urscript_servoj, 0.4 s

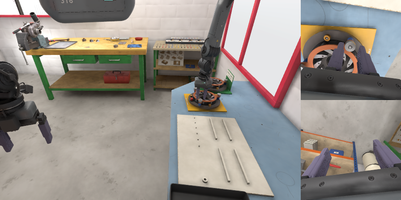R joints 64 56 -95 125 -76 -26 157, 307 -243 259, 0 0 -100, 0 100 0, 94. L joints -25 88 -72 97 7 -9 -120, -1 561 97, 0 0 -100, -47 -88 -1, 32. Torso joints 619. Base. Camera 753 -5 613, -82 25 -52, 30 95 -1
servoj([1.1248, 0.9790, -1.6535, 2.1895, -1.3321, -0.4619, 2.7359]) # right
rq_move(0) # right
servoj([-0.4292, 1.5377, -1.2620, 1.6918, 0.1266, -0.1537, -2.0887]) # left
rq_move(169) # left
set_torso([0.619])
set_base([0.000, 0.000, 0.0000])

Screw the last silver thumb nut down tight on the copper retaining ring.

servoj([-0.5029, 1.7016, -1.3432, 2.0155, 0.2956, -0.3140, -2.1219]) # left
rq_move(66) # left
set_base([0.000, 0.000, 0.0001])
